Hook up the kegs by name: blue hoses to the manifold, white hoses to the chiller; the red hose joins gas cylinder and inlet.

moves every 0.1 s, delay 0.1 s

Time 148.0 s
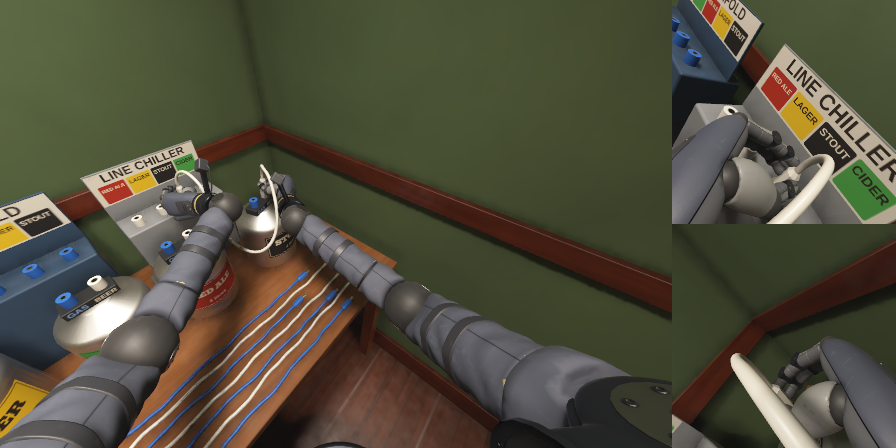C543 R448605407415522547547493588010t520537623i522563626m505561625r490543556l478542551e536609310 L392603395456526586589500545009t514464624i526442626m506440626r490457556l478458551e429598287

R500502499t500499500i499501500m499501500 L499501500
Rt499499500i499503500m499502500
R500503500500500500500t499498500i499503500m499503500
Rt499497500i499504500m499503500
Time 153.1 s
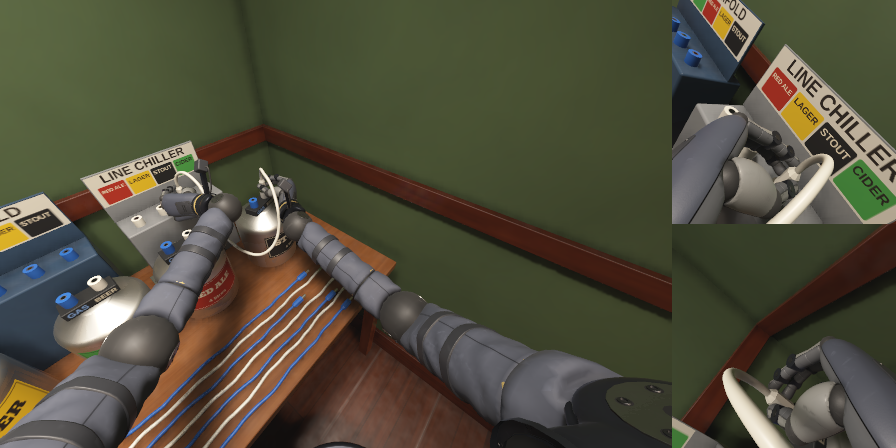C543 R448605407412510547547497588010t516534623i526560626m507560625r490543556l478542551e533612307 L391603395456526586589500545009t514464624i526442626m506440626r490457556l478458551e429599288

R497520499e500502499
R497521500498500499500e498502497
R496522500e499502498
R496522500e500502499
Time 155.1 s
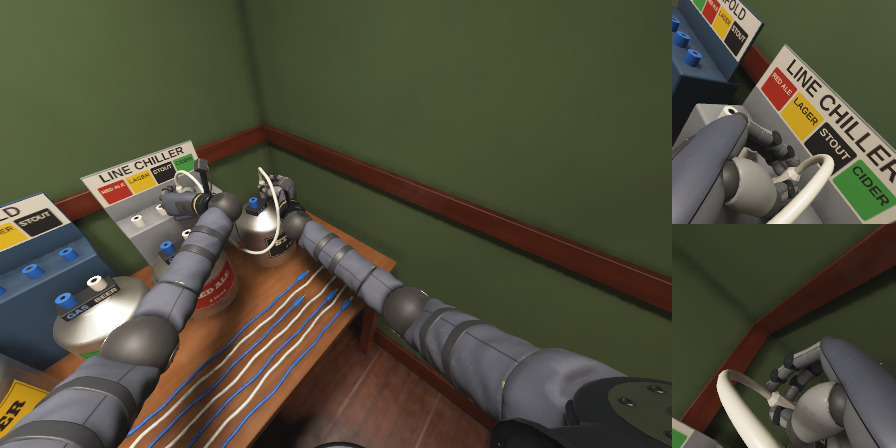C543 R448605407412511547547498588009t513534624i528556625m503559625r490544555l478542550e535610308 L392603395456527586589500545009t514464624i526442626m506440626r490457556l478458551e429599287

Ri492477489
Rt510543477m499477488
Rt510540480i495479490m499478489
Rt510542479i494478490 Lt509452471
Rt508535484i495483492m499482491r500499502l500500501 Lt507460478i494523489m498522487r500500501l500501501
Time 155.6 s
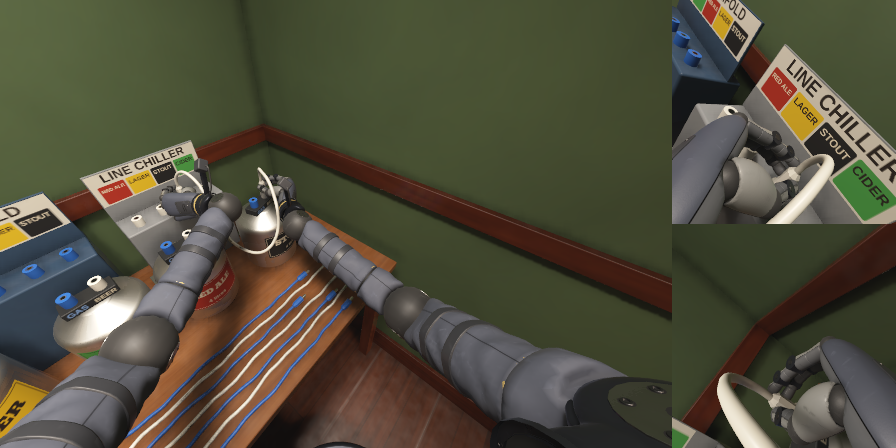C543 R448605407412511547547499588009t511534624i526556626m507559625r490544555l478542550e535610308 L392603395456527586589500545009t514464624i526442626m506440626r490457556l478458551e429599287

R500499500t506516494i497496497m500494496r500499503l501499503 L500500500t503481493i497508496m499509495r500503503l501501503
R502495499500499499500t504498499i498507499m499504499r500497508l500499505 L500496498499501500500t502503500i499496499m499497499r500502506l501502507
R504489498501499497500t504495500i498510500m497507500r500498508l501498507 L501492496497502501500t502507500i500493499m499494499r500501508l500501505
R509479495501498493500t504494500i500509500m499506500 L503482490494504502500t502508500i500493499m500494499r500500506
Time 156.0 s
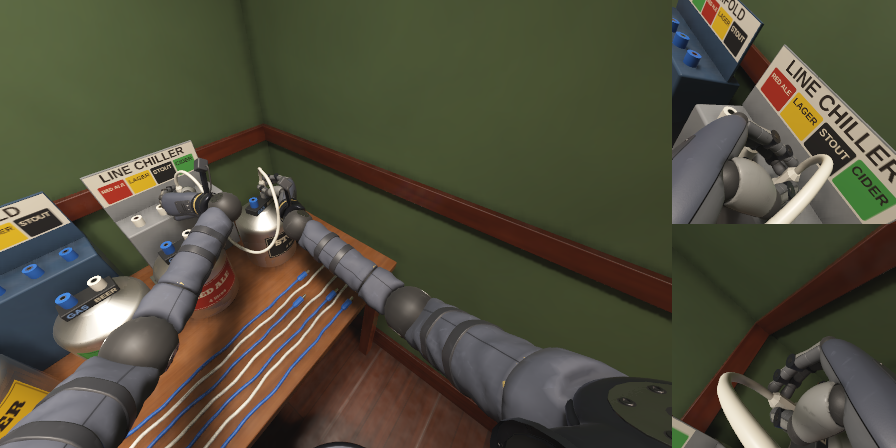C543 R448605406412511547547499588011t511533624i526557625m508560625r490542558l478541553e536610309 L392603395456527586589500545011t513465624i524440626m506439626r490459558l478459553e429599286

R513472492500497489500t502495501i499505501r500499503l501499504e531485519 L504476484489506503500i500496500m500496500r500500504l500500502
R515468490500496487500t500498500i499501500m500501500r500500502e535479522 L503475481487508504500t500502500
R515469488500495486500m500499500r500500501l500500501e533476521 L502477481486509504500m500501501
R515472486500495485500t499501500i500499500e532475518 L501482479486509504500t500499500l501500501e476504487
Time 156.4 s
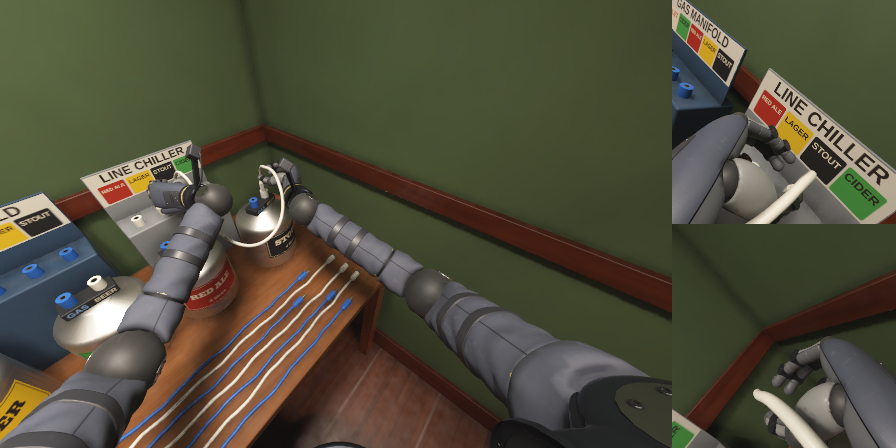C543 R453593404413523543543491590025t516527624i524567625m506567625r490540566l479539559e548604316 L393593389463538585593510536025t515473624i524434625m506433625r490460566l478460558e423603282

R516475484500495485500 L502486476486510504500e474502486
R517480481500494485500 L503490473485510504500e477505483
R517485478501494485500 L504493471486510505500l500501501e479506483
R519491476501494485500 L504497469486510505500
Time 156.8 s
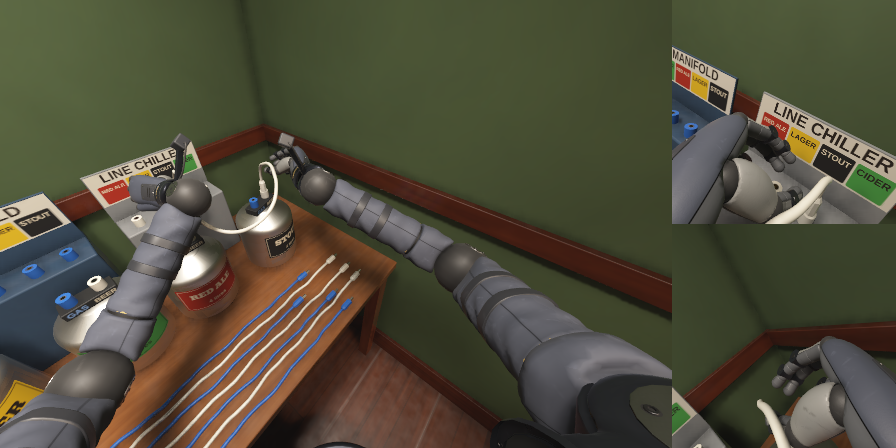C543 R460583396417542537532482593023t515528624i524566625m506566625r490540566l479539560e561594322 L395587378472554580596522518023t515472624i524434625m506434626r490460566l479460559e413605276

R519495475500494485500 L504500468486510505500
R519499474500494485500 L504502466487510505500
R520504473500494485500 L504504465487510505500
R521508472500494486500e526488497 L504506465487510504500e479502476
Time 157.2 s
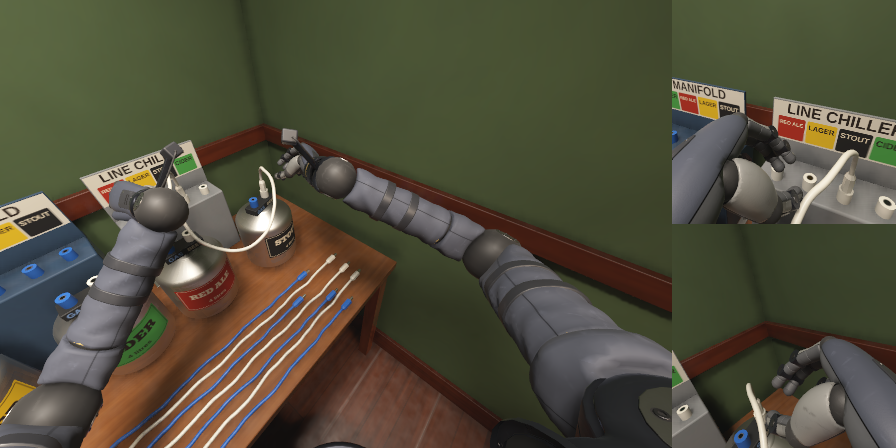C543 R469581385426560531520475595023t515528624i524566625m506566625r490540566l479539560e572587324 L397587364479567571595531498023t515472624i524434625m506434626r490460566l478461560e405608267

R521511471500494486500e525488496 L504508464487510504500e478501475
R521514471499495486500e523491495 L504510464487510505500e480502474
R520517471499495487500e521494494 L504512464487510505500e482502473
R520518472500494487500 L504514465488510505500e482500472
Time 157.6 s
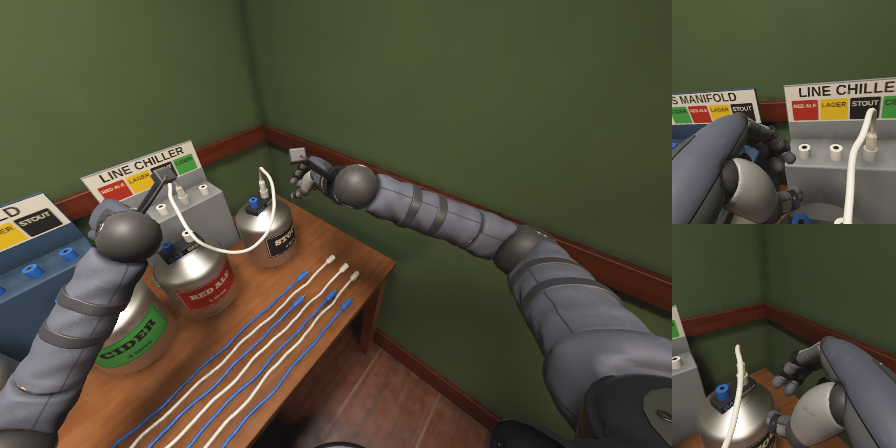C543 R479587372438575525506473596023t515528624i524566625m506566625r490540566l479539560e583583322 L399591348484579559591535477023t515472624i524434625m506434626r490460566l478461560e396609256

R520520472500494487500 L504515465488510504500
R520522472499495487500 L503517466487511504500
R520523473499495488500 L502518466487511505500
R519524474499494488500 L502519467488511505500
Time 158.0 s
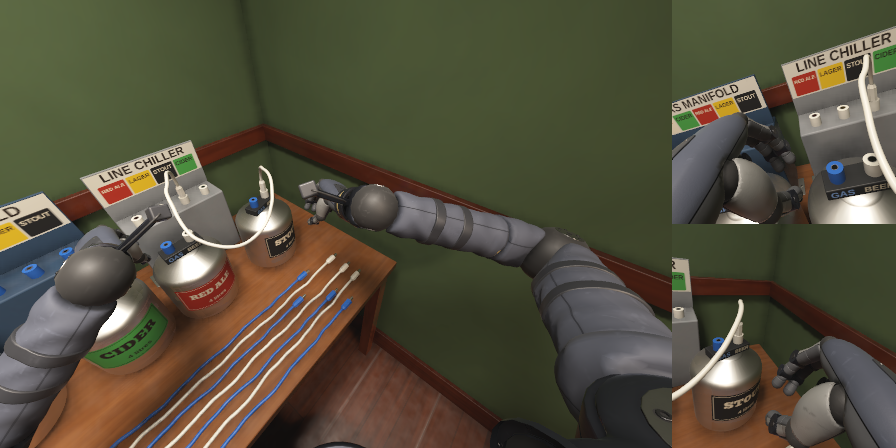C543 R487595361450584521494472596023t515528624i524566625m506566625r490540566l479539560e592582318 L401597333486587548584536459023t515472624i524434625m506434626r490460566l478461560e388609243

R519525474500494487500 L502520469488511505500
R519525474500495487500 L501522471488511505500e484488467
R519526475499495488500 L500523472488511505500
R519526476499494488500e512497492 L499524473488511505500
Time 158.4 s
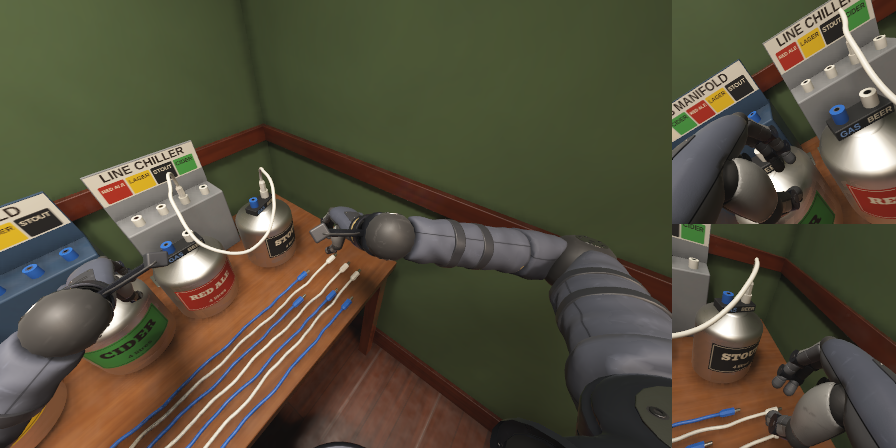C543 R497607348468593517480476595023t515528624i524566625m506566625r490540566l479539560e598582314 L401608317486594532571532437023t515472624i524434625m506434626r490460566l478461560e381606228

R518527477499494487500 L498524476488511505500
R517527479499494486500 L497524479488511505500
R517527480499494486500 L496524482487512504500
R515525482499494486500 L496524484487512504500
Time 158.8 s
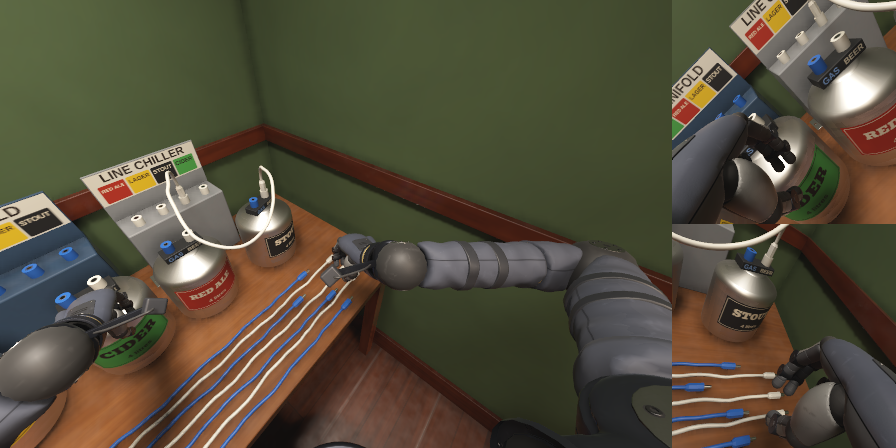C543 R506619338485598514468482593023t515528624i524566625m506566625r490540566l479539560e603582311 L401618306482597517557524421023t515472624i524434625m506434626r490460566l478461560e376599215

R513523484499493486500 L495522487488511505500
R510519488499494487500 L495519491490510505500
R508514492499495489500 L496515495491509504500
R505509495499496493500 L497510497494506502500
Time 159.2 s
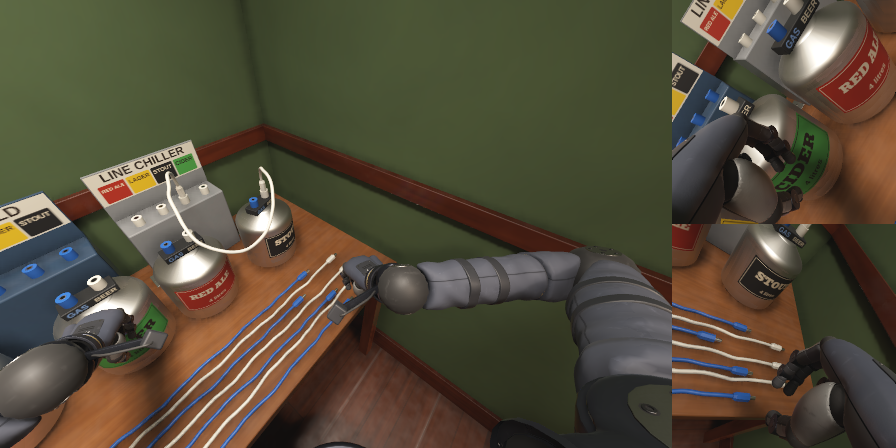C543 R512628331502599513457489590023t515528624i524566625m506566625r490540566l479539560e603584310 L399627300478597504542514410023t515472624i524434625m506434626r490460566l478461560e373592210

R503505497500498496500 L498507498497503501500
R501503498 L499505498
R500501499500500499500
hold
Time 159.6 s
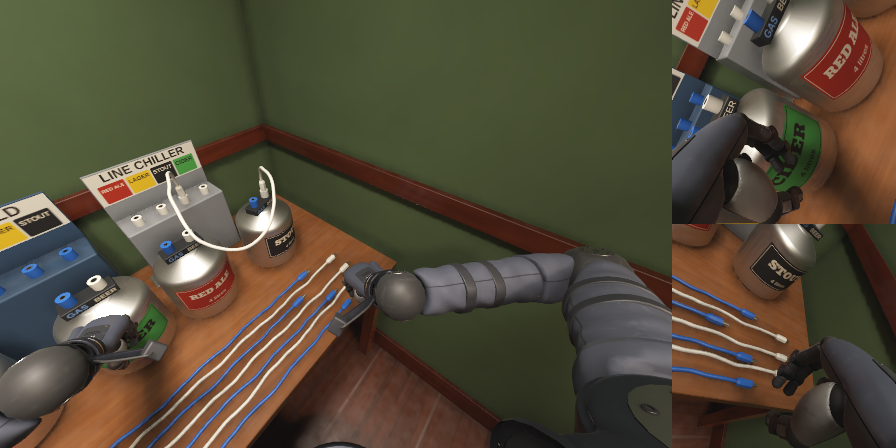C543 R515632329511599512452494588023t515528624i524566625m506566625r490540566l479539560e602584310 L398632298475597498535508407023t515472624i524434625m506434626r490460566l478461560e372591209

hold
hold
hold
L500500500
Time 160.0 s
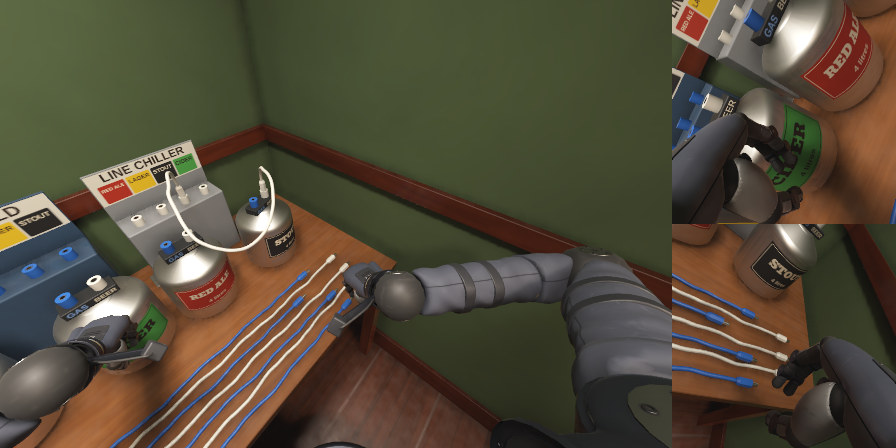C543 R515632329511599512452495588023t515528624i524566625m506566625r490540566l479539560e602584310 L397632298475597499535508407023t515472624i524434625m506434626r490460566l478461560e372591209

R500499500
hold
hold
L507499502
L515499504499500500500
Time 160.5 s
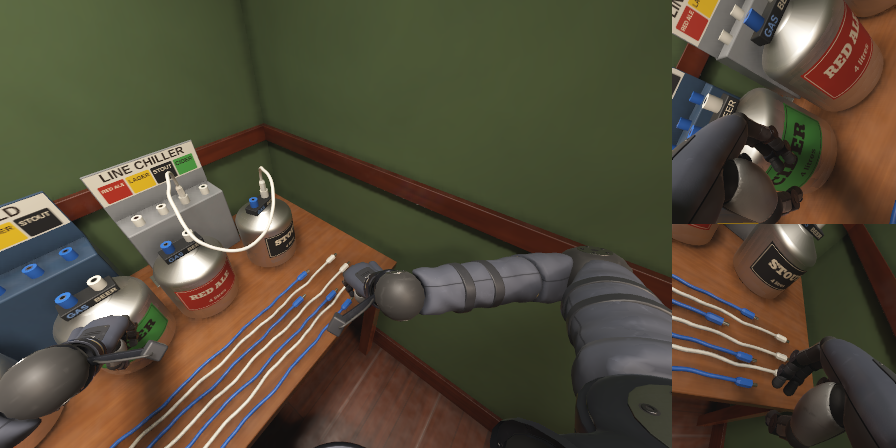C543 R515632329511599512452495588023t515528624i524566625m506566625r490540566l479539560e602584310 L398632298475597499535508407023t515472624i524434625m506434626r490460566l478461560e372591209

L528499505
L538499506
L539499506e520529530
L535499505
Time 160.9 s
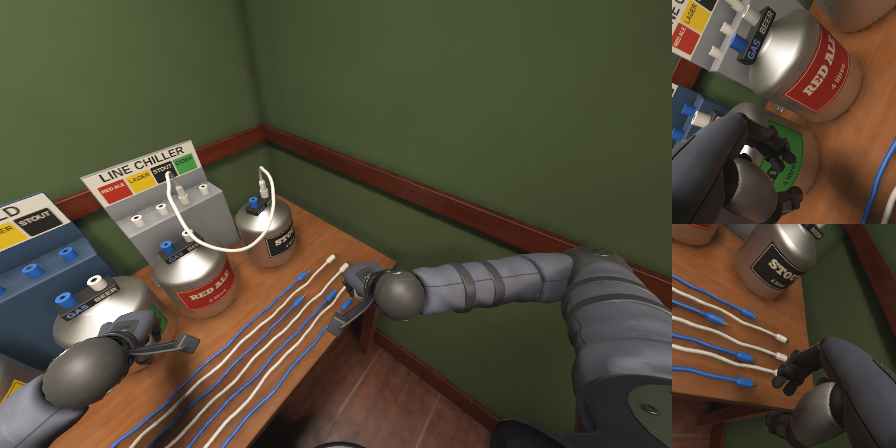C543 R515632329511599512452495588023t515528624i524566625m506566625r490540566l479539560e602584310 L409631300475597498535507407023t515472624i524434625m506434626r490460566l478461560e378602217

L525500504
L514500503501500500500
L506500501
hold
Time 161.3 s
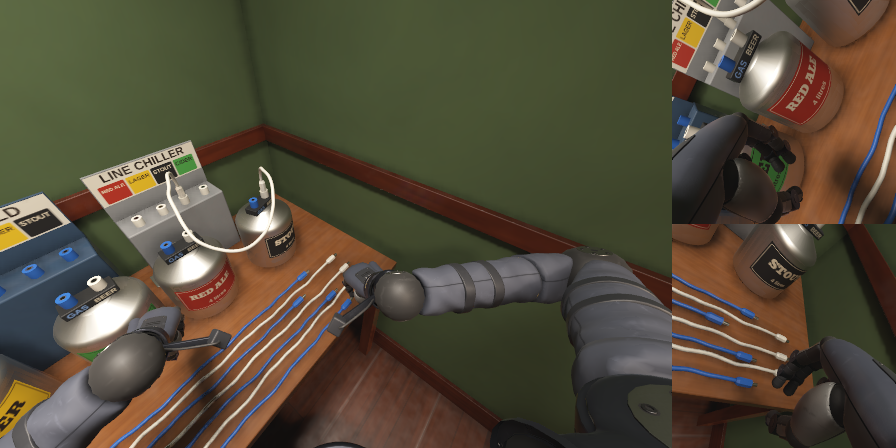C543 R515632329511599512452495588023t515528624i524566625m506566625r490540566l479539560e602584310 L420631302475597499535508407023t515472624i524434625m506434626r490460566l478461560e385610226

hold
hold
B500500503
B500500513
B500500528
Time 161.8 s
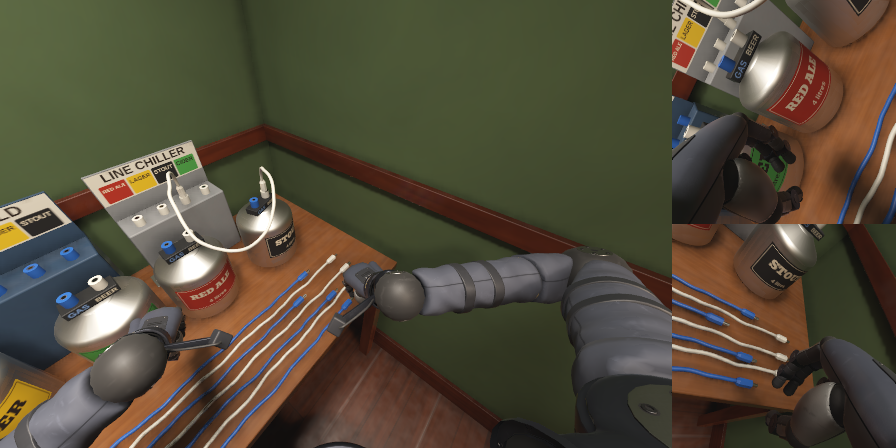C543 R515632329511599512452495588023t515528624i524566625m506566625r490540566l479539560e602584310 L420631302475597499535508407023t515472624i524434625m506434626r490460566l478461560e385610227

B500500543
R498499500 L498500499 B500500555
B500500563
R499500500 L499500499 B500500569
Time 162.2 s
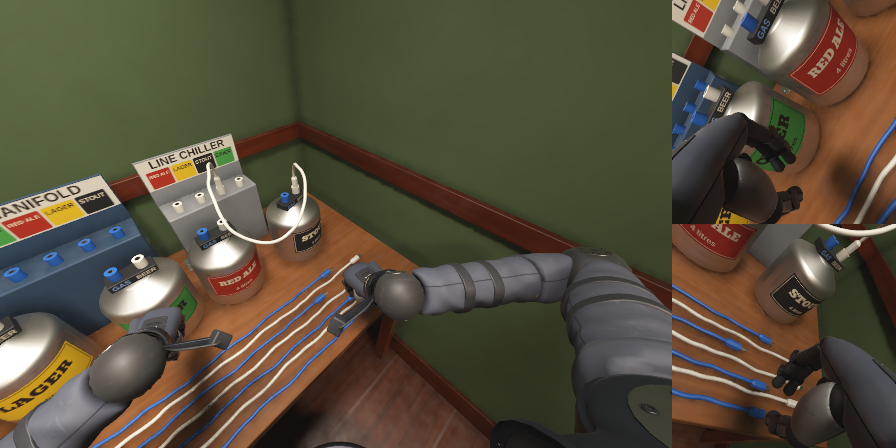C543 R514632329511599512452495588023t515528624i524566625m506566625r490540566l479539560e604584308 L420631302475597499535508407023t515472624i524434625m506434626r490460566l478461560e385610229

B500500572
B500500573
B500500569
B500500563
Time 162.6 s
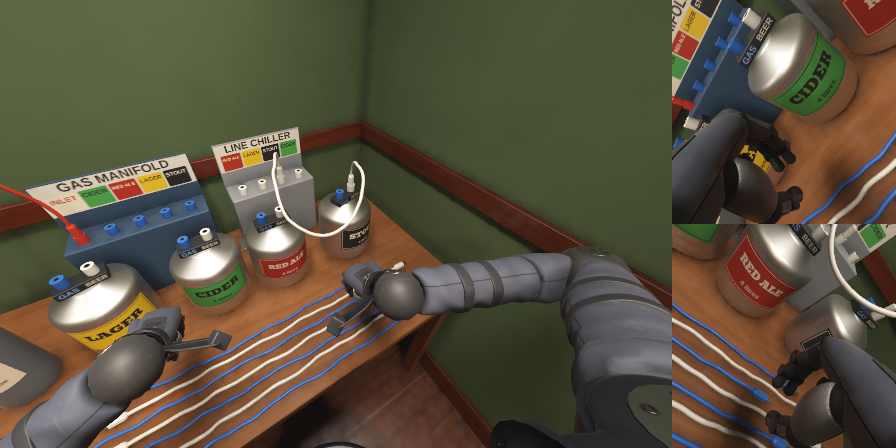C543 R514632329511599512452495588023t515528624i524566625m506566625r490540566l479539560e604584308 L420631302475597499535508407023t515472624i524434625m506434626r490460566l478461560e385610229

B500500554
B500500543
B500500529
R501500500 L501500501 B500500515
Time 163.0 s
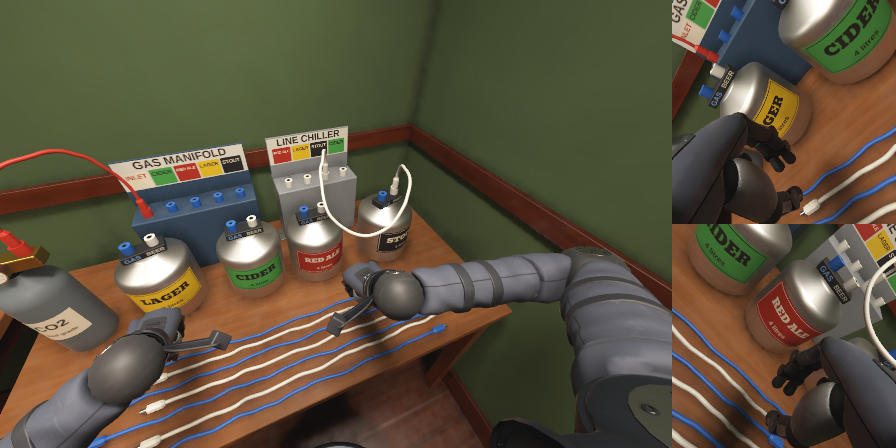C543 R515632329512599512452495588023t515528624i524566625m506566625r490540566l479539560e603584309 L420631302475597499535508407023t515472624i524434625m506434626r490460566l478461560e385610227

R502500500 L502500501
hold
hold
hold
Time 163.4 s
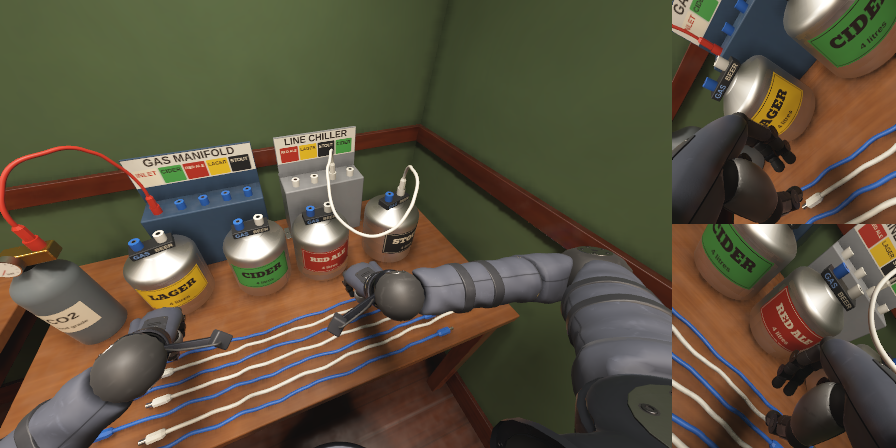C543 R515632329511599512452495588023t515528624i524566625m506566625r490540566l479539560e602584310 L420631302475597499535508407023t515472624i524434625m506434626r490460566l478461560e385610226

hold
R505502503500501501500 L495502499
R512504506500502501500 L489504499499500499500
R521508510500503502500 L479508498497500499500
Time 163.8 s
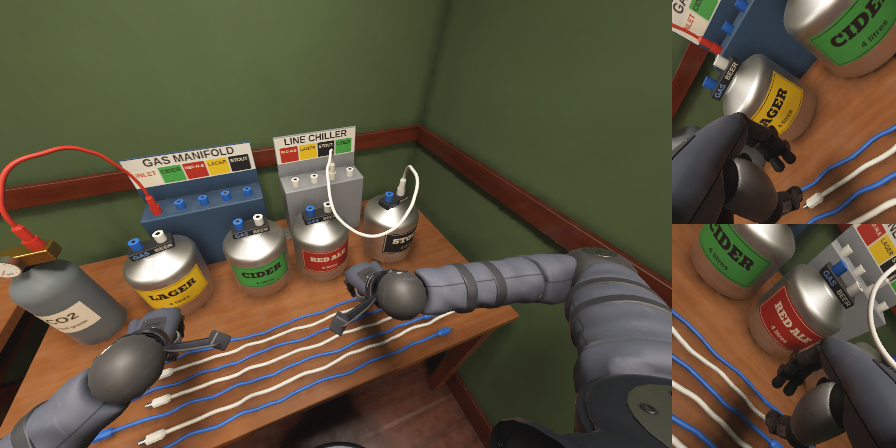C543 R516633330511599512453494588023t515528624i524566625m506566625r490540566l479539560e603584309 L419632302475597499535508407023t515472624i524434625m506434626r490460566l478461560e385610226

R530512514500504503500 L471512496497500498500
R536514516500504503500 L466514495498500498500
R538514516500504503500 L464514494498501499500
R538514517500504502500 L463514494
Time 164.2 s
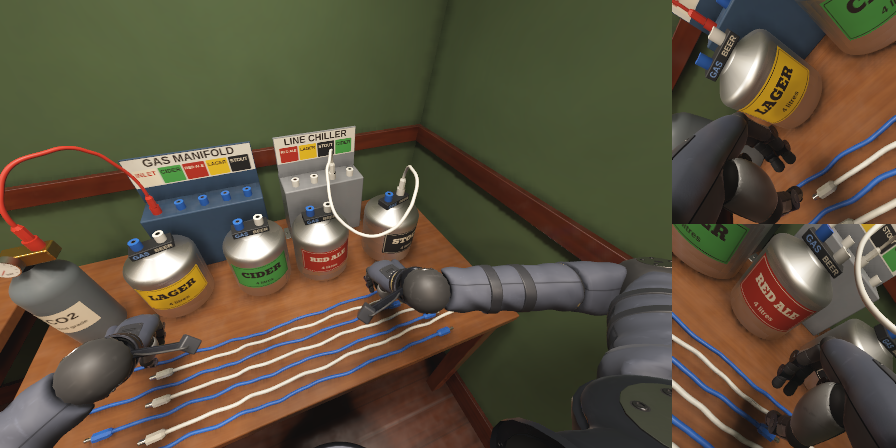C543 R530638336508599511458493591023t515528624i524566625m506566625r490540566l479539560e614579301 L406637300477597495535503406023t515472624i524434625m506434626r490460566l478461560e378603217

R538514519500503501500 L463514494
R536515521500502500500 L463515494
R534514524500502499500 L463515494501500500500
R531514527500502498500 L464515494502500501500
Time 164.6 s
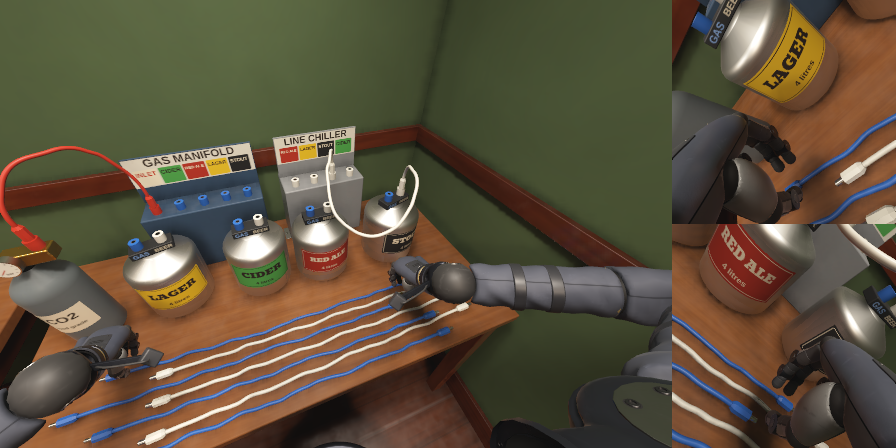C543 R546644345507599511462493592023t515528624i524566625m506566625r490540566l479539560e623573291 L390644298478597494534502406023t515472624i524434625m506434626r490460566l478461560e372591206

R527515530500502497500 L465516494502500502500e492475489
R518515529500501497500e495502508 L470516495503500502500e495481492
R509514525500501497500 L477515496
R504512516 L487513497502500501500
